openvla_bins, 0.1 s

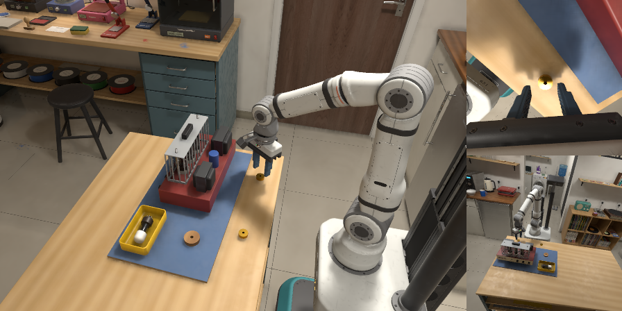R 93 42 1171, -2 76 65, -64 -51 58, 42. Base. Camera 1698, 2 -76 -65

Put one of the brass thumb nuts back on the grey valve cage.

128 131 131 128 128 128 96 128 128 128
